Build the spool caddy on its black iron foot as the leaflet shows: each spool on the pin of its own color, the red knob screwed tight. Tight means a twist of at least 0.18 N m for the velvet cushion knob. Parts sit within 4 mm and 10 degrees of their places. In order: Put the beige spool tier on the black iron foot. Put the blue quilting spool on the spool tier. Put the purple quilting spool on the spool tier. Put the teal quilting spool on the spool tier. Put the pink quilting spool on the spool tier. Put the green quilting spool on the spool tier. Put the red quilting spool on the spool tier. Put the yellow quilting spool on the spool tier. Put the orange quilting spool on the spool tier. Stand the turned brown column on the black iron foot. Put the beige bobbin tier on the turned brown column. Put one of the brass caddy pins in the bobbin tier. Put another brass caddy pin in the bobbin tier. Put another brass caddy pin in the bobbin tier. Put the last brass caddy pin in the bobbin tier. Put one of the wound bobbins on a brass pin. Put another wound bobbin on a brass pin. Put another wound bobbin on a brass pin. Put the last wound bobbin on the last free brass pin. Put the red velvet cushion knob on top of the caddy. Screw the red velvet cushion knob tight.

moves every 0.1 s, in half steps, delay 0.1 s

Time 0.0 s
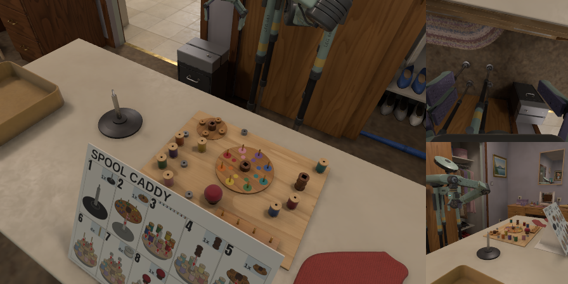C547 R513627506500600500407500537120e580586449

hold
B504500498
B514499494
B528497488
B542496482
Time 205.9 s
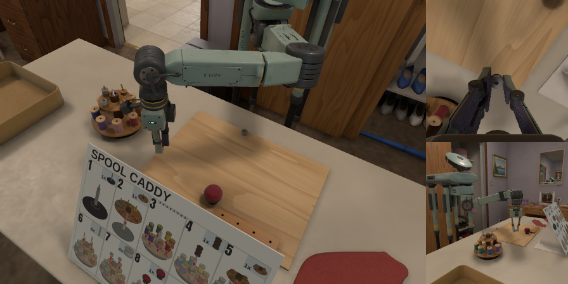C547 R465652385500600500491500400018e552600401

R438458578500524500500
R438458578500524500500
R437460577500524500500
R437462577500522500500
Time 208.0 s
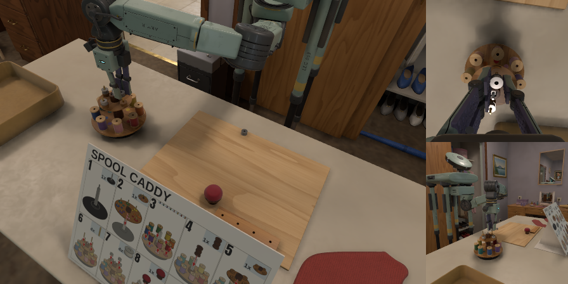C547 R436641421500600500459500409018e524594407

R500504500
R500504500
R500506500
R500508500
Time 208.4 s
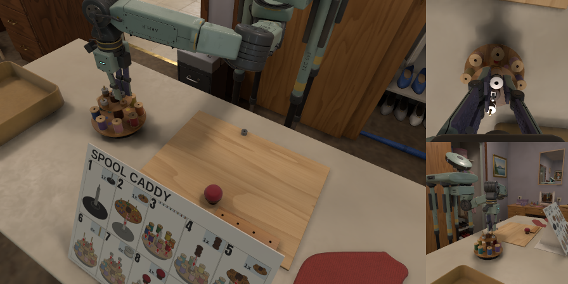C547 R436642421500600500459500409018e524594407

R500510500
R500510500
R500510500
R500510500
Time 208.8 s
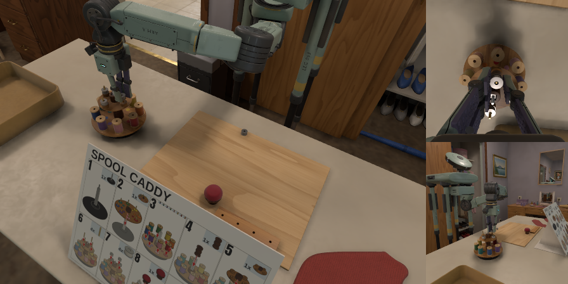C547 R436644421500600500459500409018e524595407

R500510500
R500508500
R500508500
R500510500
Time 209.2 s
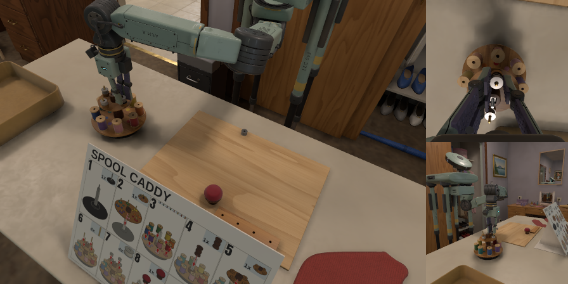C547 R436646421500600500459500409018e524596406

R500508500
R500504500
hold
hold
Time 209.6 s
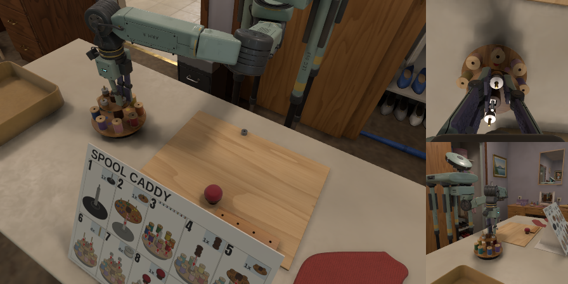C547 R436647421500600500459500409018e524596406

R500500500500500500510
hold
hold
hold
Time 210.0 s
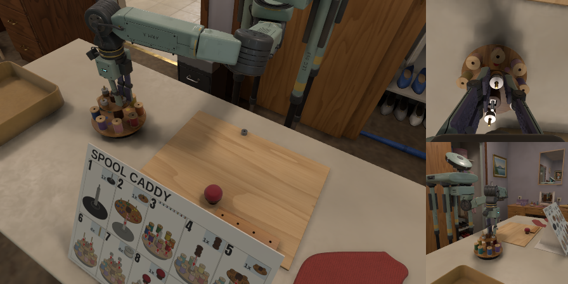C547 R436647421500600500459500409028e524596406

hold
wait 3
R509484499
R523470498500496500506
R555472498500492500500
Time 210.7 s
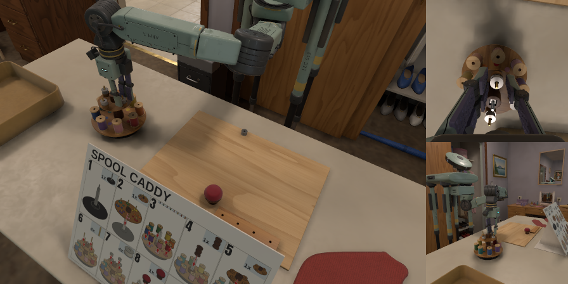C547 R438644421500600500460500408029e527595406

R581486497500488500500
R597500495501486502500
R603512496502484499500
R605522496502482499500
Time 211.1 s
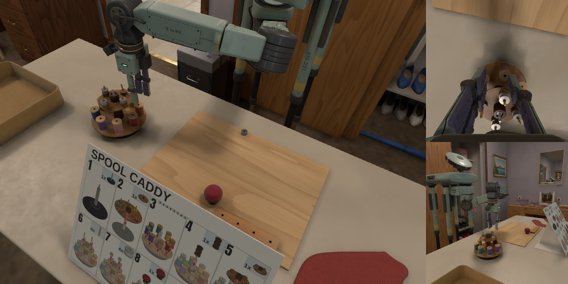C547 R455643420499600500468499405034e546593403

R601526497502482499500
R603528496502480499500
R601528494502480499500
R601528497502480499500e602522516
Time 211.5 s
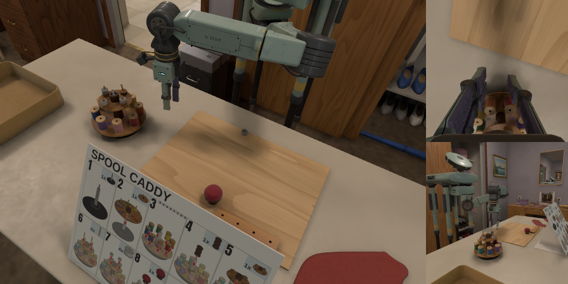C547 R477648419499600500481499402034e569595404

R603528496500480497500
R603528496500480497500
R600528496502480499500
R600528496502480499500
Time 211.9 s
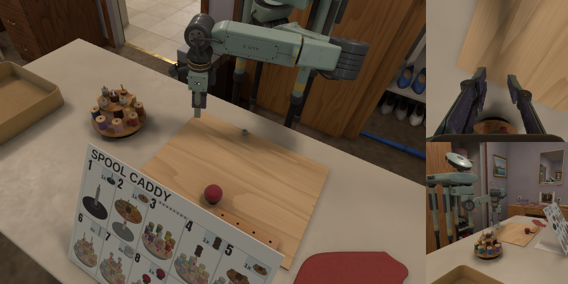C547 R499654419499600500496499400034e592600411

R603530496502482499500
R600530496500484497500
R595532496500484497500
R581532497502488499500
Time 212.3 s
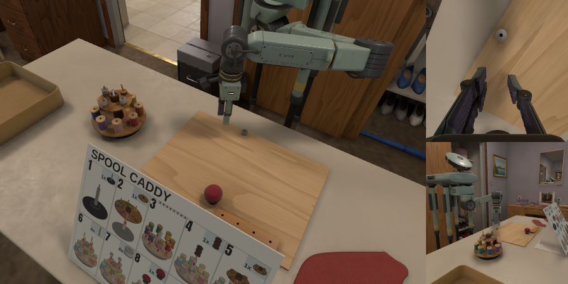C547 R520661418499600500509500400034e613606425

R562532498502492499500
R538530498499496498500
R519524499499498498500
R507512500
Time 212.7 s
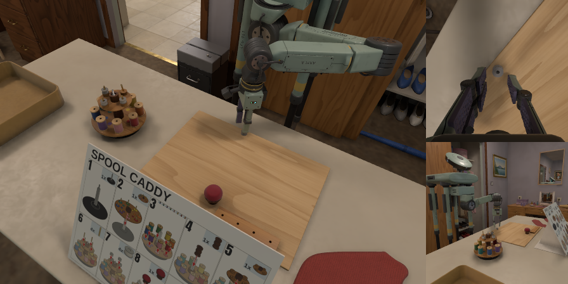C547 R532667418499600500515500401034e621611433

R503504500
hold
hold
R499512498
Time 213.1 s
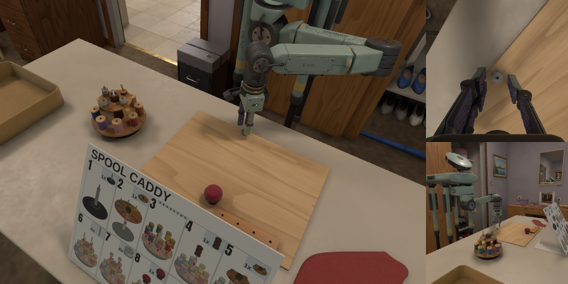C547 R532668418500600500515500401034e622611433

R499522498
R499526498
R499520498
R498512501
